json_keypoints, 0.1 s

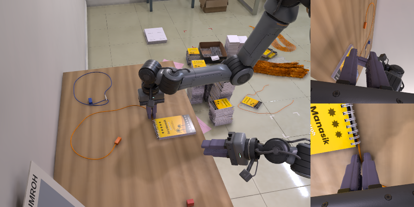R 407 -518 12, 0 0 -100, 85 -52 0, 9. L 455 -204 110, 40 -85 -34, 15 -31 94, 20. Base. Camera 990 135 830, -51 -55 -66, -73 69 -1
{"right": {"points": [407.4, -517.7, 132.0, 395.1, -510.0, 12.0, 419.9, -525.3, 12.0]}, "left": {"points": [407.9, -102.0, 151.2, 458.4, -210.4, 129.0, 452.5, -197.9, 91.0]}, "base": [0.0, 0.0, 0.000]}

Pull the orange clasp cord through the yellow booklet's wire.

{"right": {"points": [407.1, -517.4, 131.1, 398.4, -511.9, 11.1, 415.5, -522.4, 11.1]}, "left": {"points": [407.4, -102.1, 151.2, 457.9, -210.6, 129.0, 452.0, -198.0, 91.1]}, "base": [-0.1, -0.1, 0.000]}
